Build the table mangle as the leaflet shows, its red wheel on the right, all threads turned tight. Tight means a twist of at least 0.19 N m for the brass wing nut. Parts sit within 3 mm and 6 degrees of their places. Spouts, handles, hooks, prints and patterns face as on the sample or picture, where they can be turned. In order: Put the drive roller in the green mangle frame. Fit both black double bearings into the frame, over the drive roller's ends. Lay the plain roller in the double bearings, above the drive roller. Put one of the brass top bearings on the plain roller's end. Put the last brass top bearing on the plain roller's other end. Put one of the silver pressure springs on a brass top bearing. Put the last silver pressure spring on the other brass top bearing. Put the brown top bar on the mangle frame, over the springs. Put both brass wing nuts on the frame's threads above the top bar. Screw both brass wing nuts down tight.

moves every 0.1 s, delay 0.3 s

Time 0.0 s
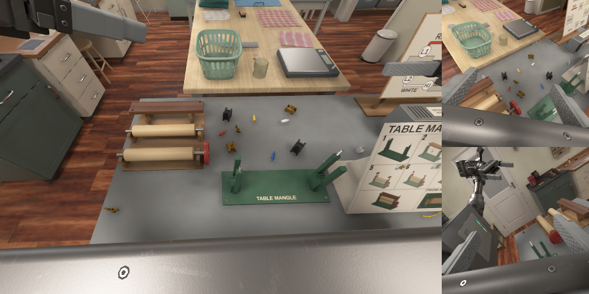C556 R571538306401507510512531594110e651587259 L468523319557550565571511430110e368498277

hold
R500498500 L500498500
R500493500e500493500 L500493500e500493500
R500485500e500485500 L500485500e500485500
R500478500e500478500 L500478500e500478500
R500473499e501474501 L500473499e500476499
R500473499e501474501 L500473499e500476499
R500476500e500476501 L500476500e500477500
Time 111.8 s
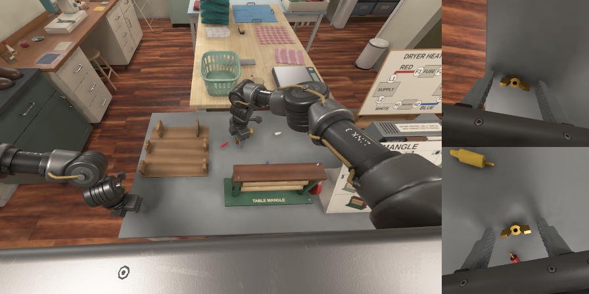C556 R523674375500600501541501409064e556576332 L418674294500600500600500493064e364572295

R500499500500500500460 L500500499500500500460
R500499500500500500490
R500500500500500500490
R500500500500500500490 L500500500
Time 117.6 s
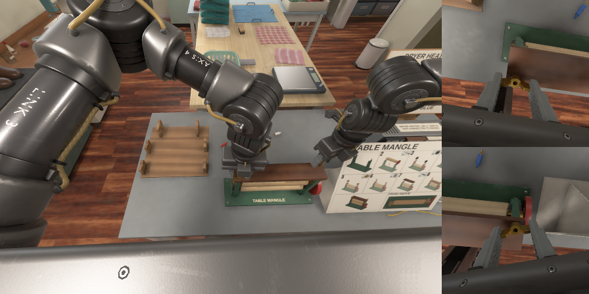C556 R583625318500600501595500532040e637532301 L516624307500600499600500492040e464528324

R500500500500557500500 L500500500500557500500
R500500500500559500500e499498500 L500500500500559500500e505487495
R500500500500559500500 L500500500500559500500
R500500500500560500500 L500500500500560500500
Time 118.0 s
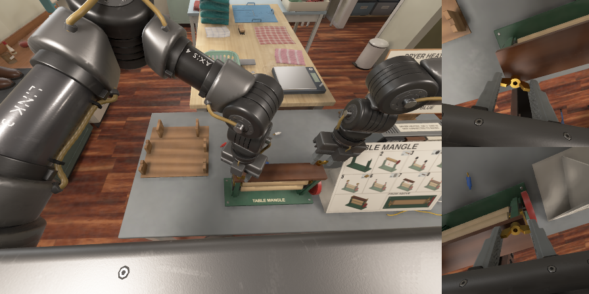C556 R583625318500600501598500478040e636532302 L516625307499600500581500442040e465526323

R500500500500560500500 L500500500500560500500
R500500500500560500500e499497500 L499500500500560500500e504488494
R500500500500559500500 L499500500500559500500
R500500500500559500500 L499500500500559500500
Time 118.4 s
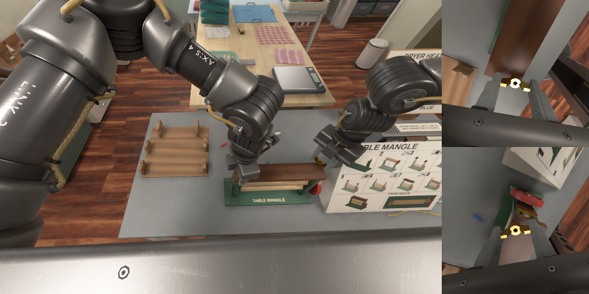C556 R583625318500600500550500414040e636532302 L516625307499600500512500401040e467521321

R500500500500560500500 L499500500500560500500e501495498
R500500500500560500500 L499500500500561500500e499499500
R500500500500559500500 L499500500500559500500
R500500500500555500500e501497499 L499500500500555500500
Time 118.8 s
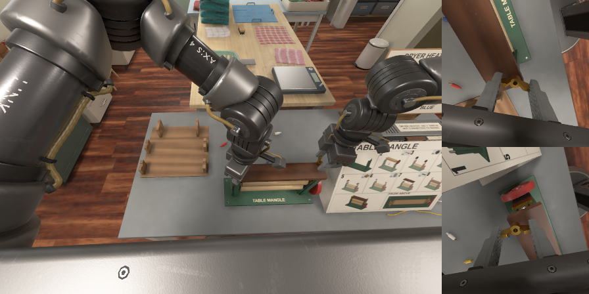C556 R583625318501600500471500404040e636531302 L516624307500600501436500423040e469517319

R500500500500549500500 L499500500500548500500
R500499500500530500500 L499500501500530500500
R500499500500512500500 L499500501500512500500
hold
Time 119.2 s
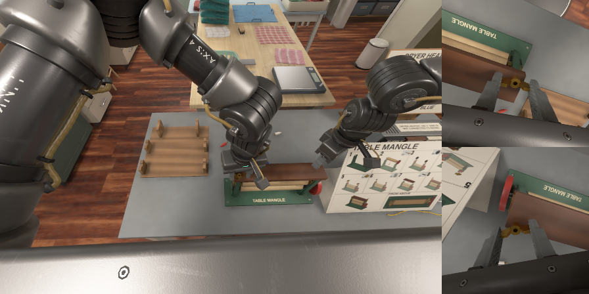C556 R583625318500600500411500455040e636531302 L516624307500600501400501494040e469515318

hold
R500500500500500500514 L499500501500499500514
hold
hold
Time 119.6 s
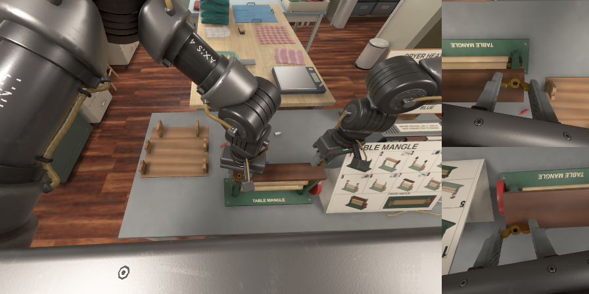C556 R583625318500600499402500481040e636531302 L516625307501600501402501521040e470514317

hold
R500499499 L500500498
R501497494 L499498493
R502496488 L498497488
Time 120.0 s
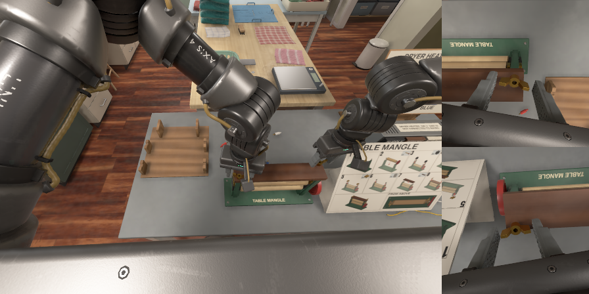C556 R583625318500600499402500481054e636531302 L516625307501600501402500521054e470514317

R502496486 L498496487
R502496487500500500460 L498497488500500500460
R501498493500500500460 L499498493500500500460
R501499498500500500460 L499499497500500500460
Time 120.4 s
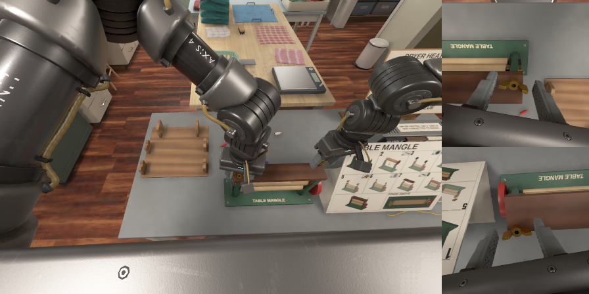C556 R584624315500600500402500481054e637530300 L515624304501600500402501521054e470513317

R500500500500500500461 L499500500500500500461
hold
L500500500
R498500500500499500500 L499499500
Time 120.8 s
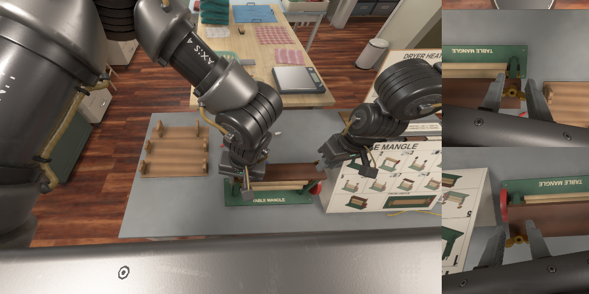C556 R584623313500600500402500481024e638530299 L515623301501600501402500521024e470513317

R493500501500494500500 L494500503500494500500
R487500503500488500500 L489500508500488500500
R483500511500481500500 L488500517500481500500
R484500519500477499500e482495518 L492500523500478500500
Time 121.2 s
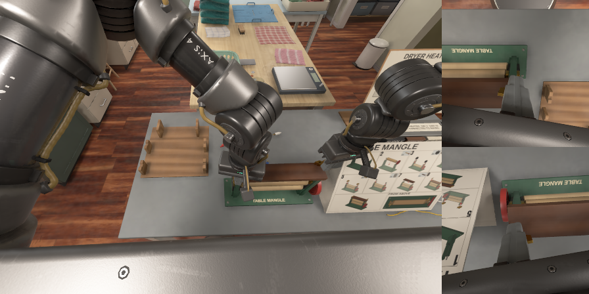C556 R584623313500600500402500481000e638530299 L515623301501600501402500521000e470513317

R495500524500476500500e489496509 L504500524500475500500
R507500525500475500500 L516501520500475500500
R520500516500475500500 L524501507500475500500
R527500504500475500500 L527500495500475500500
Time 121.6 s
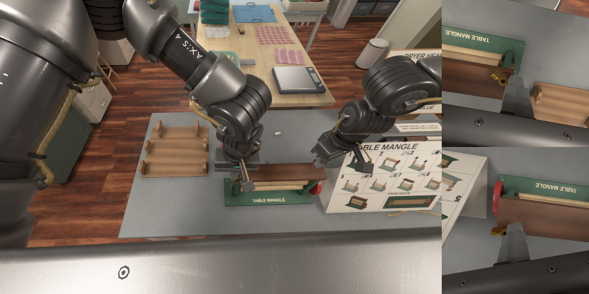C556 R579623316500600500409500459000e633529305 L511623307500600501400500498000e465514319

R525500490500475500500 L520499482500475500500
R516500480500475500500 L508499475500475500500
R501500474500475500500 L492500475500475500500
R488499476500475500500 L480500482500475500500
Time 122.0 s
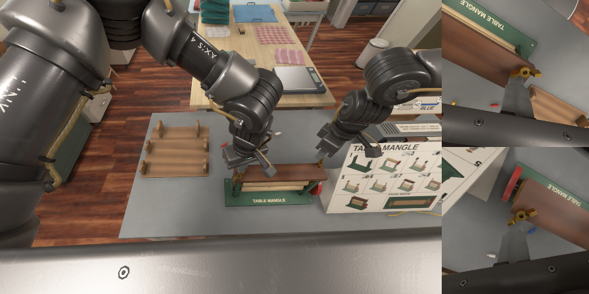C556 R585623323501600499429500430000e636530302 L519624311500600500407500463000e469517319

R478500485500475500500 L474501494500475500500
R474500498500475500500e479493522 L474500508500475500500e478499507
R477500512500475500500 L482500519500475500500
R485500522500475500500 L494500525500475500500
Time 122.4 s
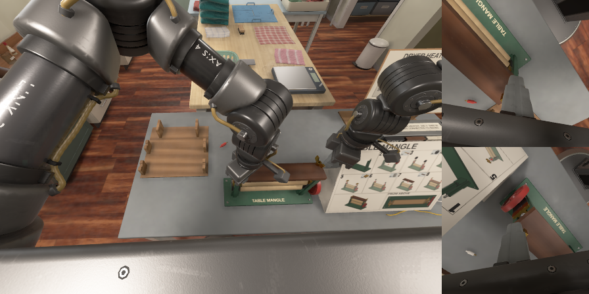C556 R586623315500600500457500410000e639531298 L517624302500600500425500434000e469519320

R499500525500475500500 L509501523500475500500
R512500523500476500500 L520501517500475500500
R523501512500475500500 L526500503500475500500
R527501500500475500500 L525499490500475500500
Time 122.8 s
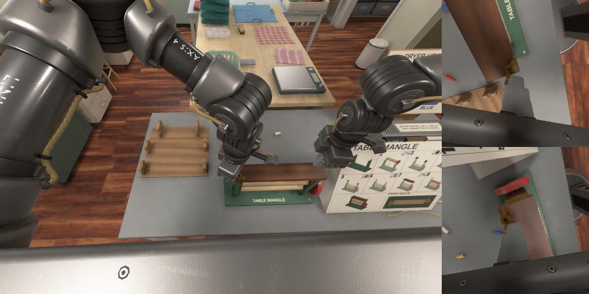C556 R579623317501600500491500400000e633529306 L511623308500600500452500412000e463519322

R522500486501475500500 L516500479501475500500
R512499477501475500500e515501482 L503500474501475500500
R498499474500475500500e505498493 L489500476500475500500
R485499478500475500500e494496506 L478500485500475500500
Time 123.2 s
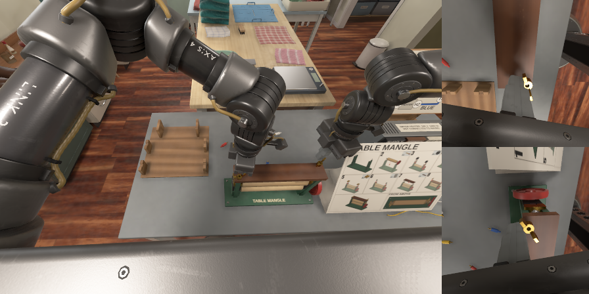C556 R585624322501600500525499403000e636531301 L519624310500600500486500401000e468522321

R476500490500475500500 L474500499500475500500
R473500503500475500500 L475501512500475500500
R479500515499475500500 L486501522499475500500
R488500524499475500500 L497500526500475500500
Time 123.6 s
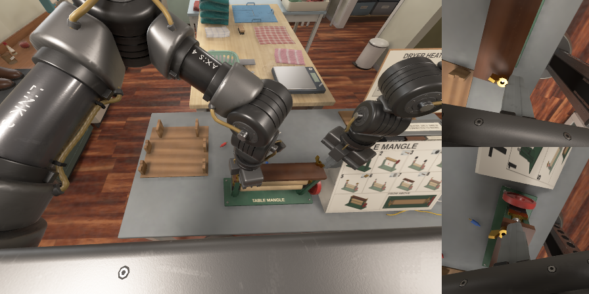C556 R586624314500600501556501417000e639531298 L517624302499600501520501402000e467524322

R504501525500475500500 L513500521500475500500
R516501520500475500500 L523500512500475500500
R525500507501475500500 L527500498500475500500
R526500495501475501500e520502478 L523500486500475500500e521504493
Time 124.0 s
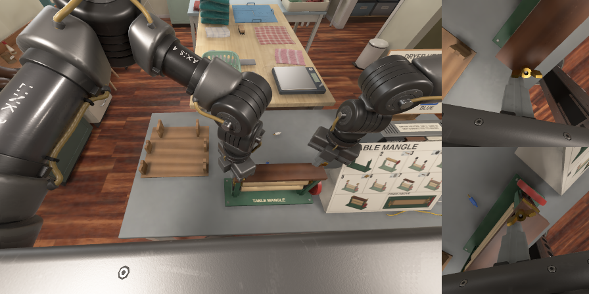C556 R579624319501600500584499446000e633531306 L512624310500600500556500417000e461527325

R519500483500475500500 L512500477501475500500
R508500475500475500500 L498499474501475500500
R493499475500475500500 L484499480500475500500
R481499481500475500500 L475500489500475500500
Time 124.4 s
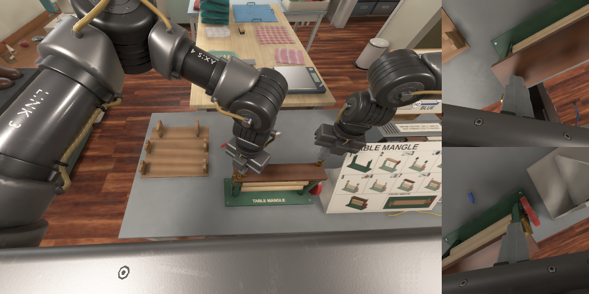C556 R586624322500600501596500474000e638532300 L520624309499600499579500439000e467529323

R474500495500475499500 L474501503500475500500
R474500506500475500500 L477501515499475500500
R481500515499478500500e483495518 L487500522499477500500
R490500518500482500500e488496511 L497500521500482500500
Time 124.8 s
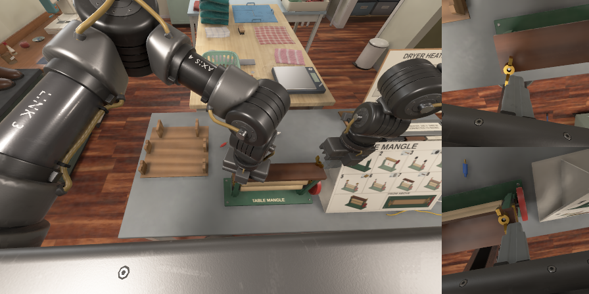C556 R585624314500600501600500508000e639532299 L516624302500600500595500469000e465530325

R497500513500489500500 L503500513500489500500
hold
hold
hold
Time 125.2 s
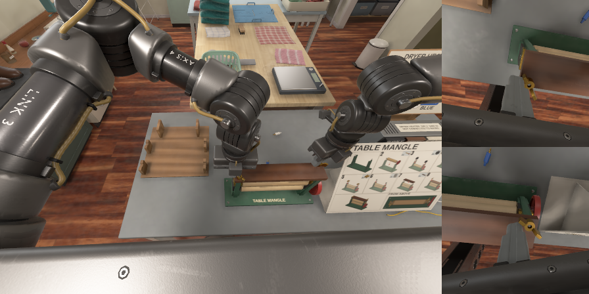C556 R578624318500600500592500538000e633530306 L511624309500600499600500500000e458531327

hold
hold
R500493501 L500494500
R501488500500500500540 L501489499500500500540
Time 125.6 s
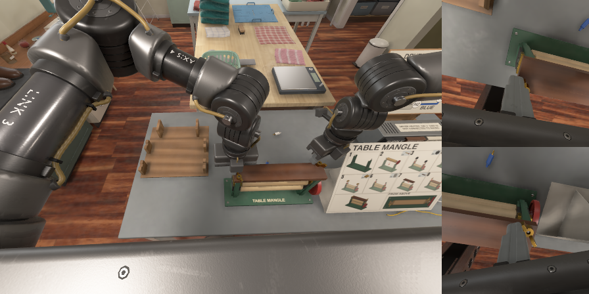C556 R578624319500600500591500542000e632531306 L511624310500600499600500504000e457532327

R505490499500497500500 L504490497
R509496497500494500500 L508495493
R513499497500493500500 L512499492
R514501497500493500500 L512501493
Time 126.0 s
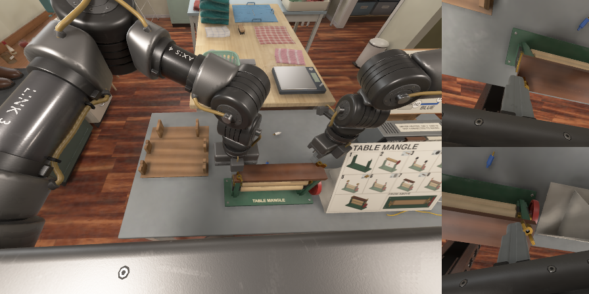C556 R578622319500600500591500542000e632529305 L511622310500600499600500504002e457530326

R509507498 L508506496
R503512499500498500500 L503511498
R499513500 L499514500
R499512501 L498513500
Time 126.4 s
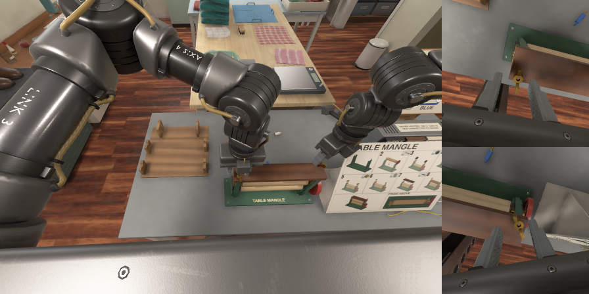C556 R582621318500600500587500549040e636530301 L515621307500600499600500504040e461530326

L499508500
R500503500500500500460 L500503500501501500460
hold
L500499499500500500500
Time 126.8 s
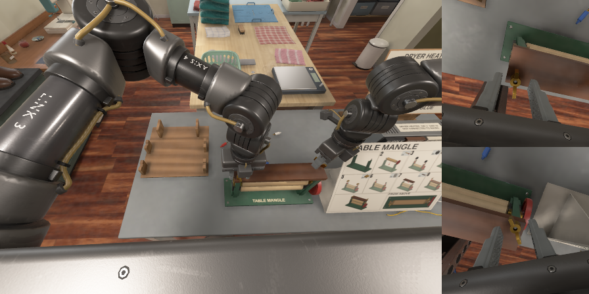C556 R583626318500600500586500551040e637533302 L516626307500600499600500504040e463533326

hold
hold
hold
R500500500500503500500 L500500501500503500500
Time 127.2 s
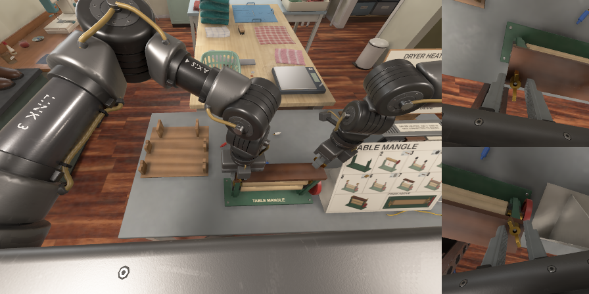C556 R583626318500600500586500551019e636534302 L516627307500600500600500503023e463534326

R500500500500521500500e499496500 L500500501500520500500
R500500500500540500500 L500500501500538500500
R500500501500551500500 L500500501500549500500e504488496
R500500501500553500500 L500500501500551500500
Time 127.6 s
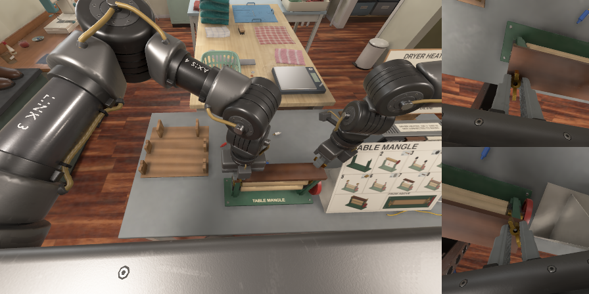C556 R583626318500600500587500550015e637534302 L516626307500600499600500502015e463534326

R500500501500554500500 L500500501501552500500
R500500501500553500500e499498501 L500500501501551500500
R500500501500553500500 L500500501500551500500
R500500500500554500500 L500500501500551500500
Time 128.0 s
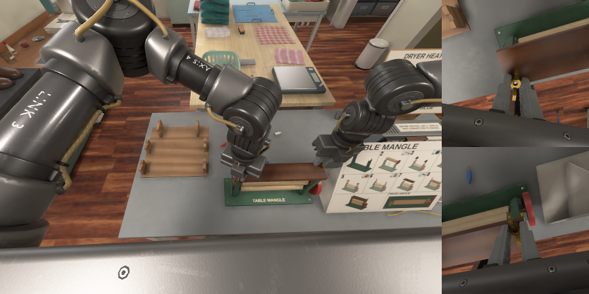C556 R583626318500600500599500490015e636533302 L516626307499600499584500446015e465530325

R501500500500554500500 L500500501500551500500
R501500500500552500500e498497500 L500500501500550500500
R501500500500544500500 L500500501500543500500
R500500500500535500500 L499500501500534500500
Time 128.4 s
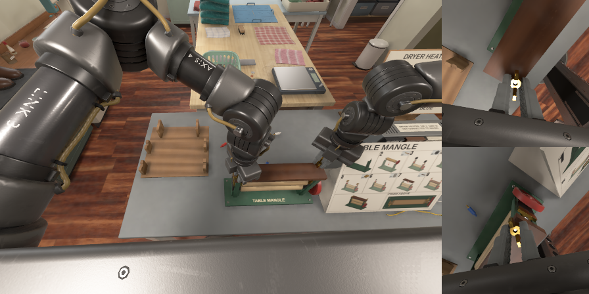C556 R583627318500600500566500425015e636533303 L516627307499600500528500404015e466527324

R500500500500531500500 L499500501500529500500e503492496
R500500500500530500500 L499500501500528500500
R500500500500529500500 L499500501501528500500
R500500500500527500500 L499500501501526500500
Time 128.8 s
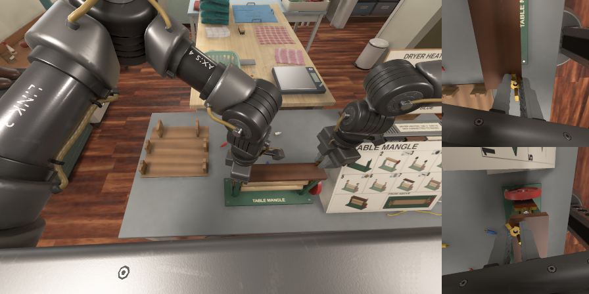C556 R583626318500600500511500401014e636532302 L516626307500600500470500405014e467524322

R500500500500519500500 L500500501500518500500
hold
hold
hold
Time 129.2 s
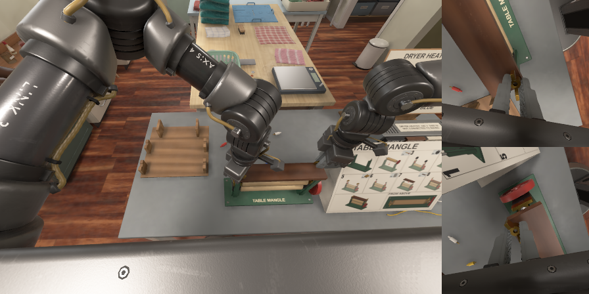C556 R583626318500600500469500405014e636533302 L516626307500600500435500424014e468521321

R500500500500501500520 L500500501501501500520
hold
hold
hold
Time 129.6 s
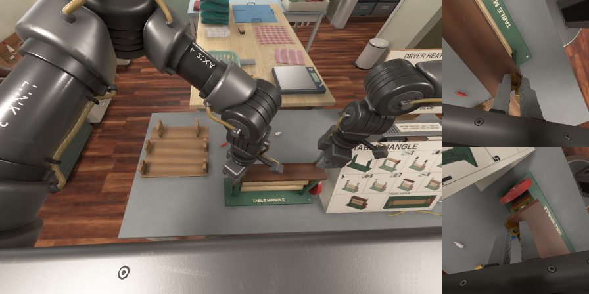C556 R583626318500600500466500406014e636533302 L516626307500600500432500426014e468521321

L499500499
hold
R500497500 L499498499
R500494500 L500495500
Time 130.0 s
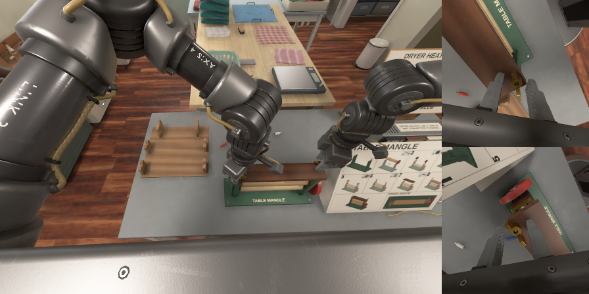C556 R583626318500600500465500406034e636533302 L516626307500600501432500427034e468521321

R500486500 L500487500
R499476500e500482494 L500478500
R500464503e500474490 L500466500
R501454506e498468487 L499455499
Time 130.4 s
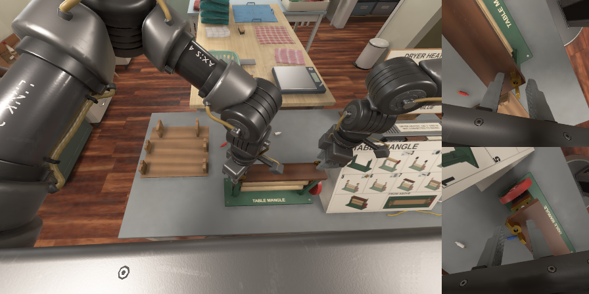C556 R584625318500600500465500406034e636532302 L516625307500600501432500427034e468520320

R502446512e496459483 L499446499
R503441517e494459483 L499441500
R504442520e491460483 L500441500
R504447521e488463486 L500445500
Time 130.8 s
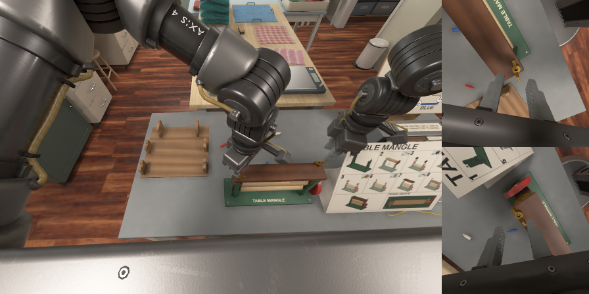C556 R584610320500600500465500406034e637523298 L516611307500600501432501427034e464511318

R504458518 L500456500
R502471513e490480495 L500470500
R501484507e492487497 L500484501
hold
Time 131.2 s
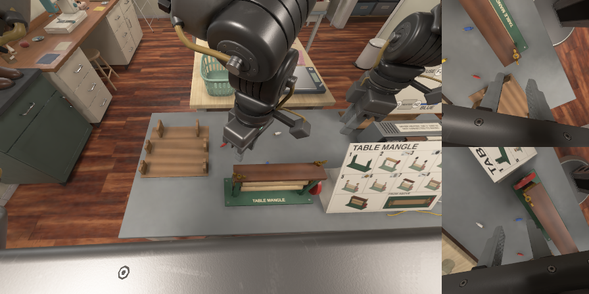C556 R586587328500600500465500406034e634507291 L516588307500600501432501427034e458495311

R501499501 L500499500
hold
hold
hold
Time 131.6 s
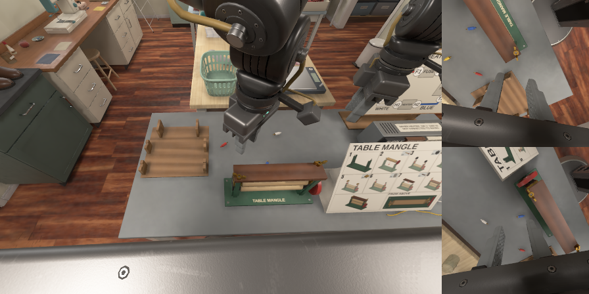C556 R586581330500600500465500406034e631501289 L516582307500600501432501427034e456490307

hold
hold
hold
hold
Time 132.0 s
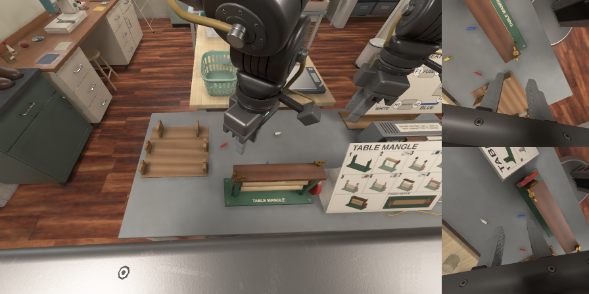C556 R586581330500600500465500406034e631501289 L516582307500600501432501427034e456490307

hold
hold
hold
hold
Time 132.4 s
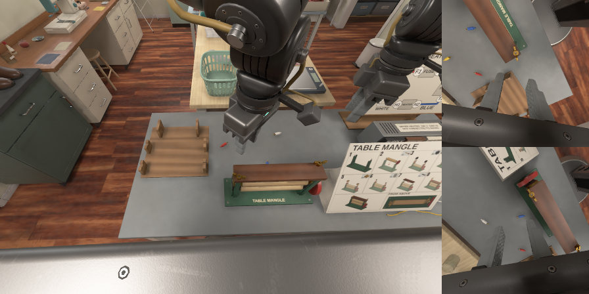C556 R586581330500600500465500406034e631501289 L516582307500600501432501427034e456490307

done
